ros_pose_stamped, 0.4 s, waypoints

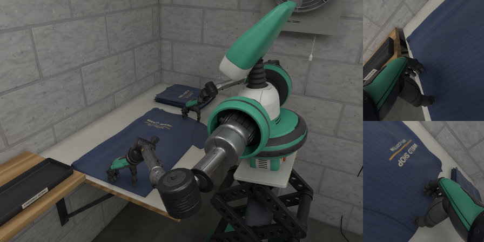R 458 -302 825, 1 -5 -100, 100 0 1, 68, tips 15 6 124, 21 88 126, 4 88 125, -12 89 121, -27 89 109. L 460 295 824, 1 5 -100, -100 1 -1, 68, tips 15 -5 124, 21 -88 125, 4 -88 125, -13 -89 121, -27 -90 109. Base. Camera -143 984 1563, 40 -79 -47, -89 -46 1
right_pose: {position: {x: 0.4581, y: -0.3021, z: 0.8253}, orientation: {x: 0.707, y: 0.707, z: -0.015, w: 0.019}}
right_gripper: {position: 0.0678}
right_thumb: {thumb_x: 0.0146, thumb_y: 0.0055, thumb_z: 0.1243}
right_index: {index_x: 0.0211, index_y: 0.0881, index_z: 0.1255}
right_middle: {middle_x: 0.0041, middle_y: 0.0884, middle_z: 0.1251}
right_ring: {ring_x: -0.0122, ring_y: 0.0888, ring_z: 0.1215}
right_little: {little_x: -0.0274, little_y: 0.0887, little_z: 0.1089}
left_pose: {position: {x: 0.4601, y: 0.2947, z: 0.8245}, orientation: {x: -0.704, y: 0.710, z: 0.012, w: 0.021}}
left_gripper: {position: 0.0683}
left_thumb: {thumb_x: 0.0148, thumb_y: -0.0049, thumb_z: 0.1241}
left_index: {index_x: 0.0212, index_y: -0.0880, index_z: 0.1251}
left_middle: {middle_x: 0.0040, middle_y: -0.0883, middle_z: 0.1254}
left_ring: {ring_x: -0.0128, ring_y: -0.0886, ring_z: 0.1214}
left_little: {little_x: -0.0272, little_y: -0.0897, little_z: 0.1090}
base: {forward: 0.0000, left: 0.0000, turn_left: 0.000}

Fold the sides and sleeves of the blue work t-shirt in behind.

right_pose: {position: {x: 0.4614, y: -0.3053, z: 0.8154}, orientation: {x: 0.707, y: 0.707, z: -0.015, w: 0.019}}
right_gripper: {position: 0.0681}
right_thumb: {thumb_x: 0.0147, thumb_y: 0.0053, thumb_z: 0.1243}
right_index: {index_x: 0.0211, index_y: 0.0883, index_z: 0.1255}
right_middle: {middle_x: 0.0042, middle_y: 0.0883, middle_z: 0.1251}
right_ring: {ring_x: -0.0121, ring_y: 0.0890, ring_z: 0.1215}
left_pose: {position: {x: 0.4596, y: 0.2949, z: 0.8149}, orientation: {x: -0.704, y: 0.709, z: 0.012, w: 0.021}}
left_gripper: {position: 0.0685}
left_thumb: {thumb_x: 0.0148, thumb_y: -0.0047, thumb_z: 0.1241}
left_index: {index_x: 0.0212, index_y: -0.0882, index_z: 0.1251}
left_middle: {middle_x: 0.0040, middle_y: -0.0885, middle_z: 0.1254}
left_ring: {ring_x: -0.0128, ring_y: -0.0888, ring_z: 0.1214}
left_little: {little_x: -0.0279, little_y: -0.0913, little_z: 0.1084}
